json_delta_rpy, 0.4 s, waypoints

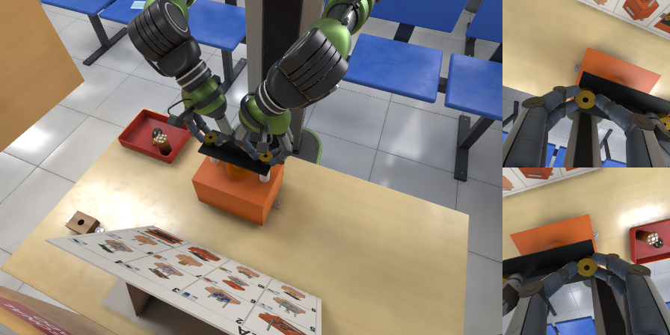R 501 -30 188, -2 -2 -100, -28 -96 2, 19, tips 0 -19 145, 12 17 145, -12 17 146. L 518 95 189, 0 3 -100, 11 -99 -3, 19, tips 0 19 144, 12 -17 146, -12 -17 145. Base. Camera 888 181 693, -54 -17 -82, -27 96 -2

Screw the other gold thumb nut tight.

{"right": {"position": {"x": 1.0, "y": -0.4, "z": 1.2}, "rotation": {"roll": 0.6, "pitch": -0.6, "yaw": -41.1}, "grip": 0.03, "thumb": {"thumb_x": 0.0, "thumb_y": 20.1, "thumb_z": -8.1}, "index": {"index_x": 0.0, "index_y": -14.0, "index_z": -5.0}, "middle": {"middle_x": 0.0, "middle_y": -15.2, "middle_z": -4.9}}, "left": {"position": {"x": -0.7, "y": -1.0, "z": 1.9}, "rotation": {"roll": -1.0, "pitch": 0.2, "yaw": -41.3}, "grip": 0.02, "thumb": {"thumb_x": 0.0, "thumb_y": -25.3, "thumb_z": -12.2}, "index": {"index_x": 0.0, "index_y": 19.1, "index_z": -8.0}, "middle": {"middle_x": 0.0, "middle_y": 19.1, "middle_z": -8.0}}, "base": {"forward": 0.0, "left": -0.1, "turn_left": 0.0}}
